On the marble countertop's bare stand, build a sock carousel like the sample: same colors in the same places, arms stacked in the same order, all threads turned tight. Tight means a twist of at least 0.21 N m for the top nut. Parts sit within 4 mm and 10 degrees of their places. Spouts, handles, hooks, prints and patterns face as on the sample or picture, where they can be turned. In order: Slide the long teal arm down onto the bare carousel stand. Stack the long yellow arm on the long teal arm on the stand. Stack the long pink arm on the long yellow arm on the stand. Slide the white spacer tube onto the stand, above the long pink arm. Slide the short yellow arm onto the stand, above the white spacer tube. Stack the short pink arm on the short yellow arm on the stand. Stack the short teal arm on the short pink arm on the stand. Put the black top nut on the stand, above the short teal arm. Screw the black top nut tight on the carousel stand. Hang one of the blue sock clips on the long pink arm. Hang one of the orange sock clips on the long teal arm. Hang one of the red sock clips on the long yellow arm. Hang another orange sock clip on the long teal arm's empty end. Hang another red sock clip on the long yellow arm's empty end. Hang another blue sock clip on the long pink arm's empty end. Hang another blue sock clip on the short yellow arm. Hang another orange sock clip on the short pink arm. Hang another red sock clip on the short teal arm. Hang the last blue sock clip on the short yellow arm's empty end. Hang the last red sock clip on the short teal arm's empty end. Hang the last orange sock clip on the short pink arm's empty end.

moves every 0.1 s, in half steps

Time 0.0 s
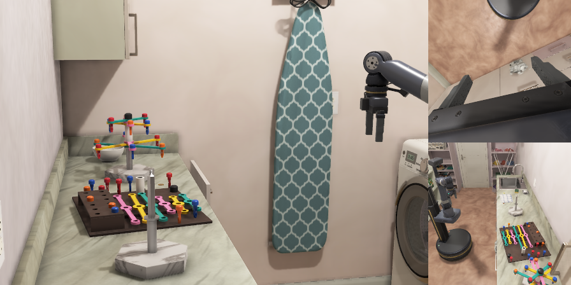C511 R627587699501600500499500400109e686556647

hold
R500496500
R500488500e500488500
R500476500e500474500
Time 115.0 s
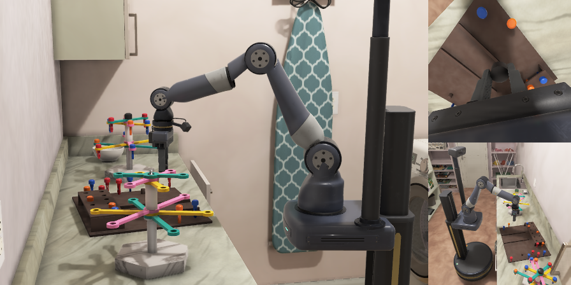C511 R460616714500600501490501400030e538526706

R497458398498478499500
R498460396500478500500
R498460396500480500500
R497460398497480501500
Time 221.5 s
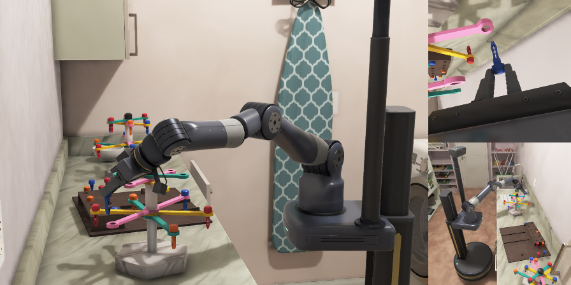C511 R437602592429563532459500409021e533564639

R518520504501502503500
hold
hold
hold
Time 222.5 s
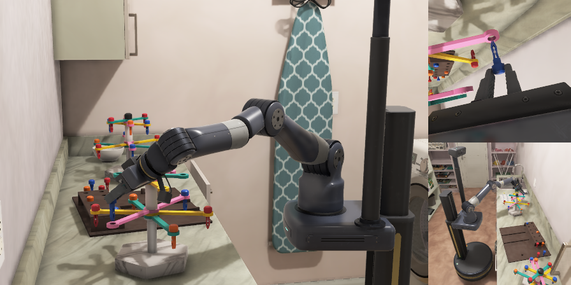C511 R439605593429562533459500409021e534562639

hold
R502506501
R504516502
R504526502
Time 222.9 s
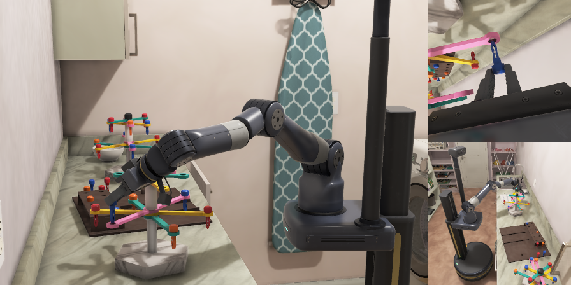C511 R439607593429562533459500409021e534562639

R503530503
R501530503
R501528503
R501516503
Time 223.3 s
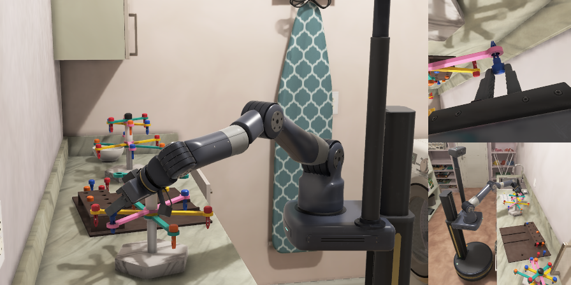C511 R438614593429562533459500409021e534564638

hold
R503498503
hold
hold
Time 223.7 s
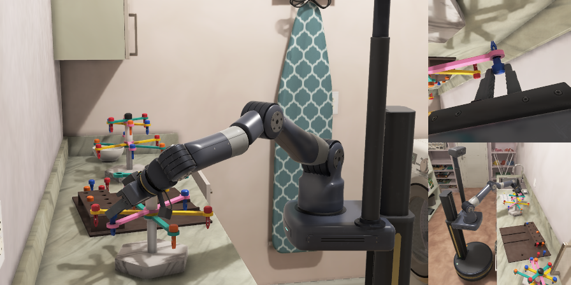C511 R439614593429562533459500409021e534564638

R504504502
R504512500
R504516500
R504514500
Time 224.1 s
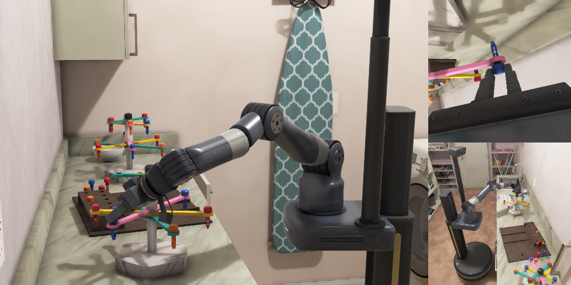C511 R439617593428562533459500409021e534565638

hold
R504500502
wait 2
R504498502500500500517
hold
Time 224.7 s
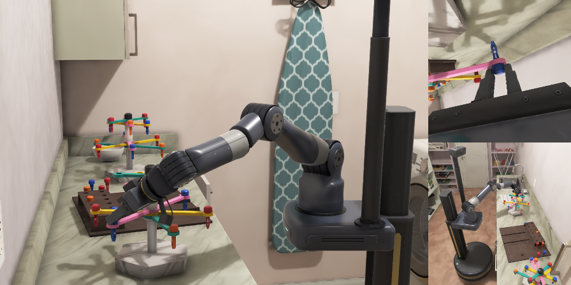C511 R439618593428561533459500409021e534565637

hold
hold
hold
hold
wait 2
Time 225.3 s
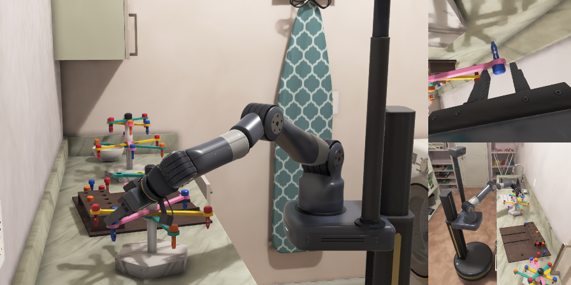C511 R439618592428562533459500409038e534565637

R496474500498496499500
R487448499499494497500
R474424504497488497500
R463416510496482494500
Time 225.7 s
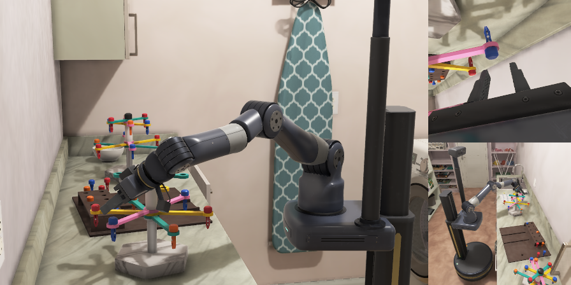C511 R436609592428563528463500407038e533563639

R456408531497480492500
R458418549497478492500
R462436571497478492500
R469454589499480493500
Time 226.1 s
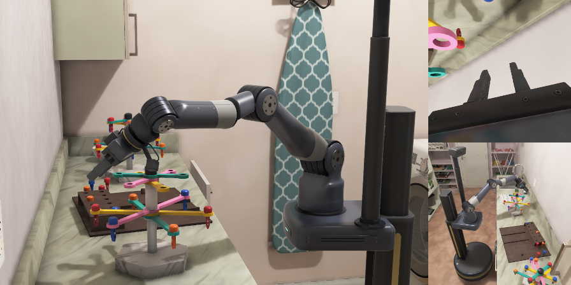C511 R426591602429568515479500402038e531552650

R478476600500480491500
R484492606498480490500
R488508611498480490500
R494518609500478491500
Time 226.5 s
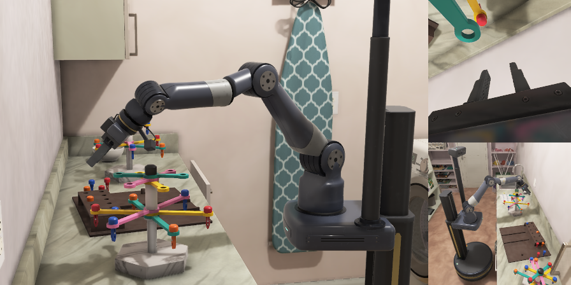C511 R422590624432573504495500400038e532538667

R498526608500478491500
R499530607500480491500
R502536604500480491500
R503542602501480492500
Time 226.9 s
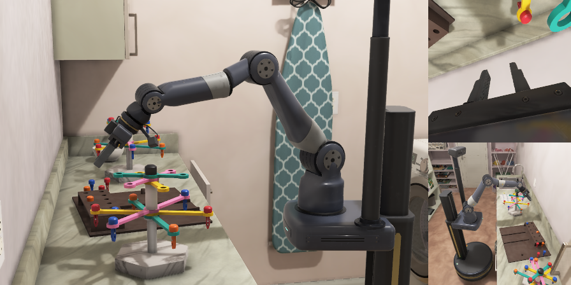C511 R421597647438578493511500401038e534531681

R504546600501480492500
R507552597502478490500
R507558597504478491500
R507560593503480493500
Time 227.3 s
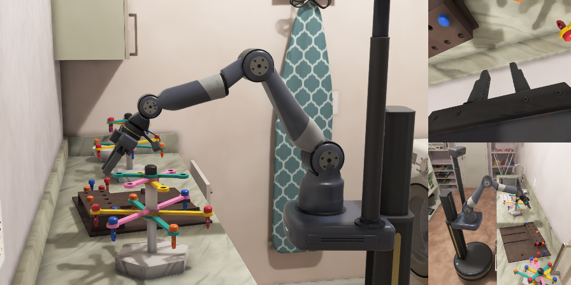C511 R421609669445582485527500404038e531531692

R509566589504480491500
R511570584504478491500
R511576575503478493500
R510576561503480493500
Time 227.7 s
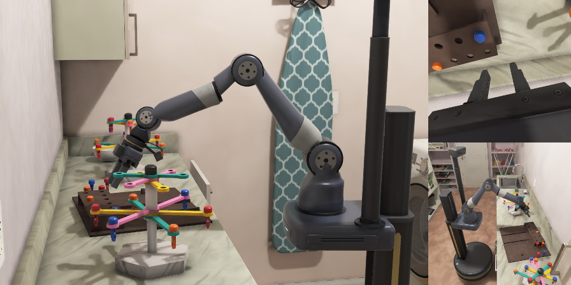C511 R423625687453586478542500409038e525536701

R507564538504486495500
R506548520503490497500
R505524509
R501506503501498498500
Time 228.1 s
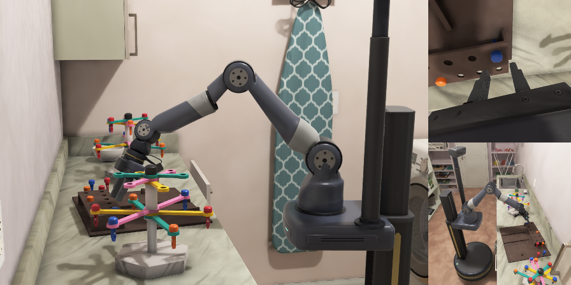C511 R424635692458587476549500413038e520540704

hold
R503498499
R503500499
R498516499
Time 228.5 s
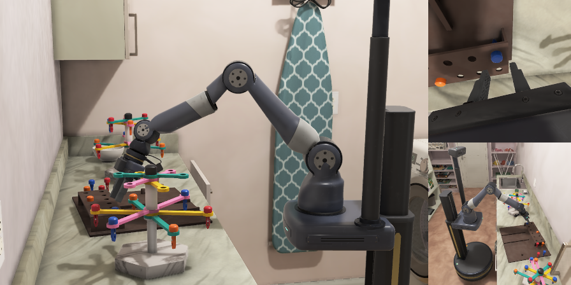C511 R424636692458588476550500413038e520541704

R496532498
R498534499
R500528500
R502516501
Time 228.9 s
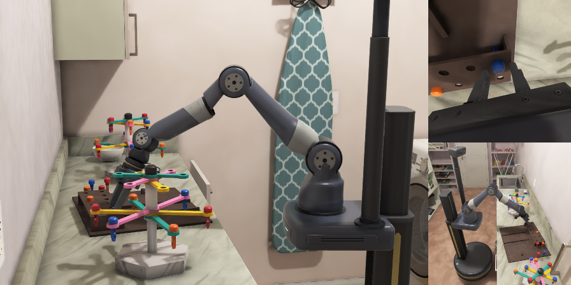C511 R423643692459588476550500413038e517544704

hold
hold
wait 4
R503498499
hold
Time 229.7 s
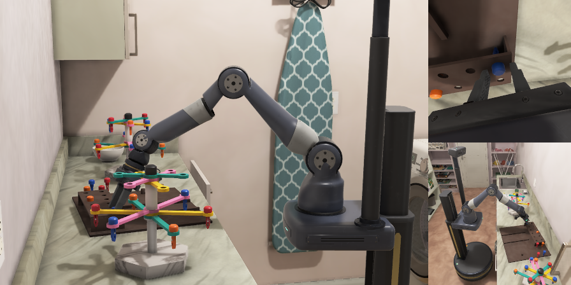C511 R423644692459588476550500413038e516545704

hold
hold
R504498502500500500462
hold
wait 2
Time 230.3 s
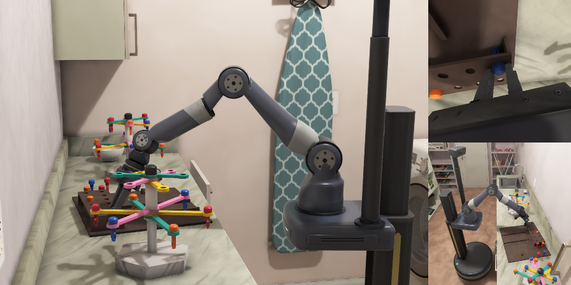C511 R423644692459588476550500413021e517544704

hold
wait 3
R502484501
R502470501
R502456501
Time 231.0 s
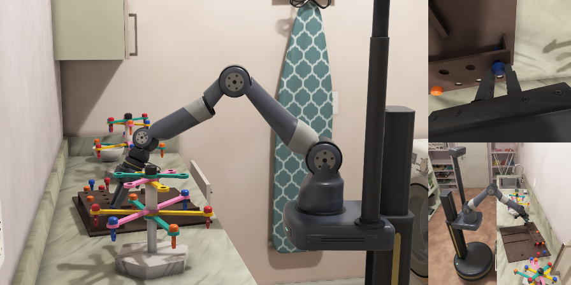C511 R423641692459588476550500413021e518543704

R502450501
R502450501
R502456501
R502474501
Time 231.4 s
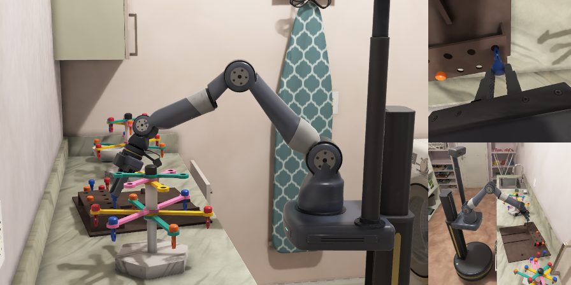C511 R423631692459588476550500413021e521539704

hold
hold
R507484488499498502500
R517468472499492502500
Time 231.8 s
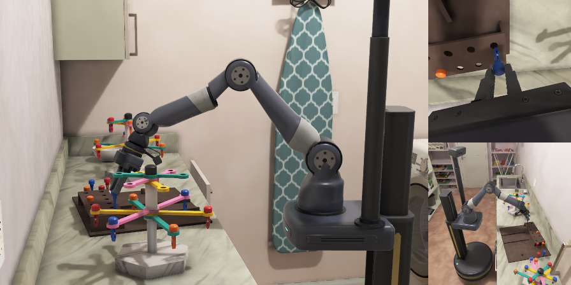C511 R423629691458588476550500414021e522538703

R526450457500488500500
R531438444500484500500
R536428433500482500500
R540422428498480499500
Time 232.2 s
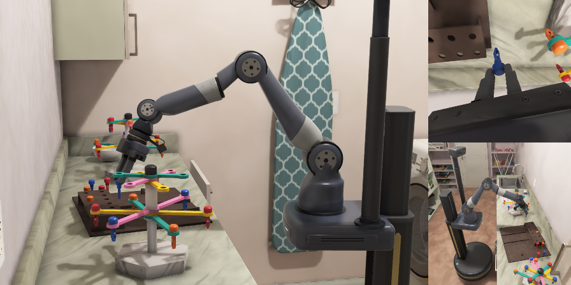C511 R430616679461588472560501420021e530531699

R543422427498480499500
R541424426500480500500
R541424426500480500500
R542426425500480500500
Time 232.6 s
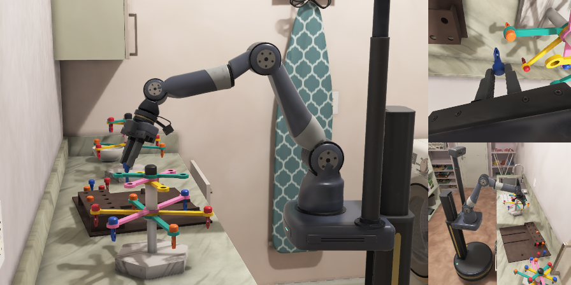C511 R439599662466588466571500430021e539525694

R540432428498480499500
R539438432498482499500
R533452445498486499500
R528468456500488500500
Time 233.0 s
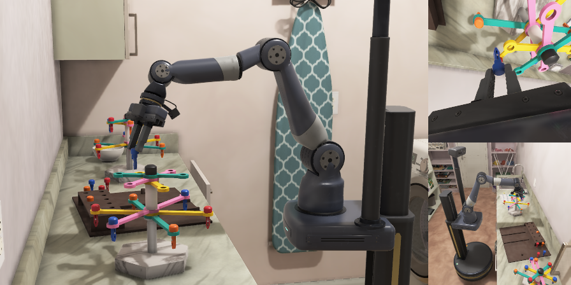C511 R447586648471588462580500439021e545522691

R522488466499490502500
R517500472499492502500
R511502485498496499500
hold
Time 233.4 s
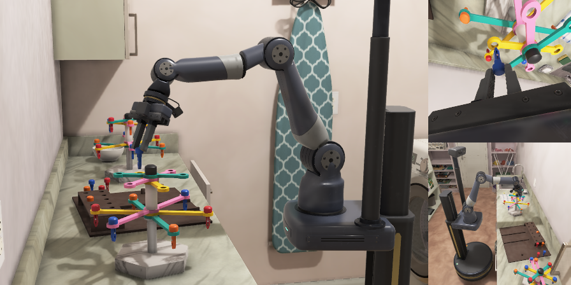C511 R450585641473587460583500444021e546522689

R501500503
hold
hold
hold
R502508505
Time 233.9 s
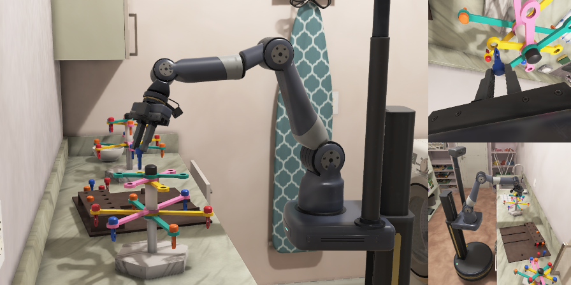C511 R450585642473587460583500444021e546522689

R501520507
R500528504502502501500
R501532503
R502534501500500500500
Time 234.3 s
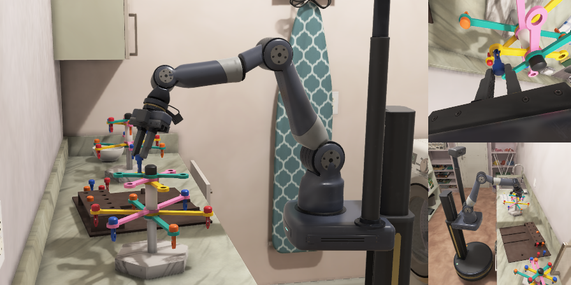C511 R450591642472588461582500443021e545523689

R501530503
R501518503
R504506502
R504498502
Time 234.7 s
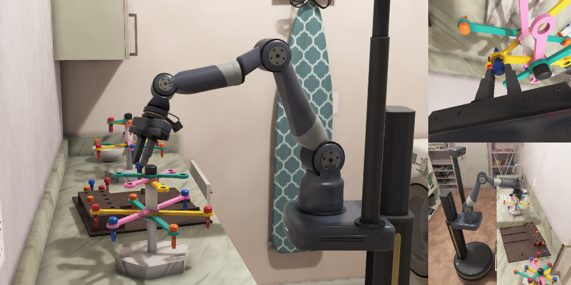C511 R450596642473588460583500444021e544523689

hold
hold
hold
R502506501
R502514501
